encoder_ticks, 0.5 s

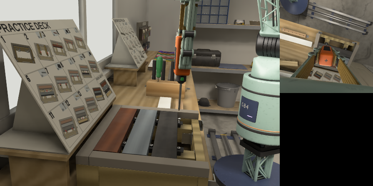R joints -28 35 80 -1 64 49, 793 399 273, 2 -1 -100, 36 93 0, 41. Torso joints 17. Base. Camera 1185 1057 388, -35 -89 -28, -93 36 3
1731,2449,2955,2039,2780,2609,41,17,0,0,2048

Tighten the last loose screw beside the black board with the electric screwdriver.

1731,2451,2958,2038,2776,2610,32,17,0,0,2048
